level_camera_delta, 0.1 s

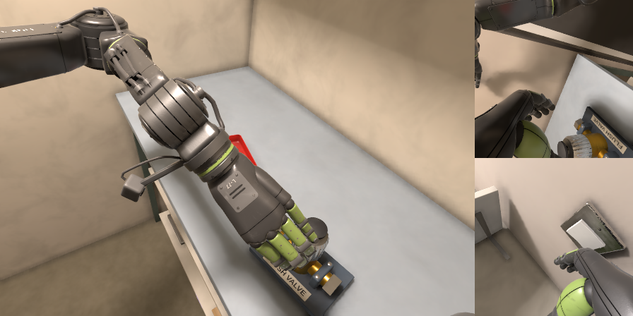R 283 147 103, 61 7 79, 78 -25 -58, 96, tips 15 -12 123, 21 106 124, 4 106 125, -13 107 122, -28 104 102. L 73 352 225, 52 82 25, -45 1 89, 85, tips 15 3 125, 21 -97 125, 4 -97 126, -12 -98 121, -27 -94 107. Camera 1359, 4 67 74, 100 -6 0

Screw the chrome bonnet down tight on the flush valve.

R500500500 L480499490509500484501t500500500i500499501m500500500r500500500l499497498
